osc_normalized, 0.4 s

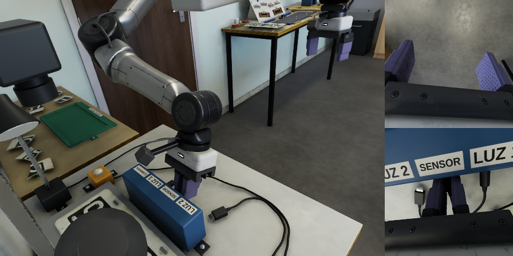R 460 -621 50, 0 -34 -94, -100 1 0, 11. L 479 -30 172, 3 -6 -100, -96 27 -5, 94. Camera 770 -835 434, -66 54 -53, 69 72 -12

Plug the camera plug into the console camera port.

[-0.002, -0.004, 0.000, 0.000, 0.000, -0.001, 0.26, 0.000, -0.002, 0.000, 0.000, 0.000, -0.001, -1.00]
